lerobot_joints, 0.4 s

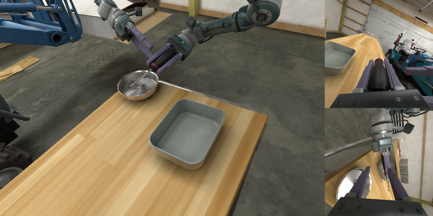R joints 46 44 -91 119 96 -27 48, 172 55 1087, -19 86 -47, 17 50 85, 52. L joints -35 19 -56 105 70 79 138, 202 139 1079, 96 28 -6, 28 -82 50, 32. Torso joints 766. Camera 419 609 1395, -30 -66 -69, -84 53 -14
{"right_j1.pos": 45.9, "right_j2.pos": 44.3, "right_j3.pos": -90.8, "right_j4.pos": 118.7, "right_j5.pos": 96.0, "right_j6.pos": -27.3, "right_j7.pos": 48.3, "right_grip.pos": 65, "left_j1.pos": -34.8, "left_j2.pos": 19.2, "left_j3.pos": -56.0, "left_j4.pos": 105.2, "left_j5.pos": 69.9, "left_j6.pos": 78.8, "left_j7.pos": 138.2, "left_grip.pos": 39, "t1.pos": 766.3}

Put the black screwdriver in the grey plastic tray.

{"right_j1.pos": 49.5, "right_j2.pos": 42.5, "right_j3.pos": -88.5, "right_j4.pos": 118.3, "right_j5.pos": 98.9, "right_j6.pos": -35.3, "right_j7.pos": 36.4, "right_grip.pos": 65, "left_j1.pos": -31.6, "left_j2.pos": 14.3, "left_j3.pos": -56.4, "left_j4.pos": 101.2, "left_j5.pos": 70.3, "left_j6.pos": 77.1, "left_j7.pos": 136.9, "left_grip.pos": 0, "t1.pos": 766.3}
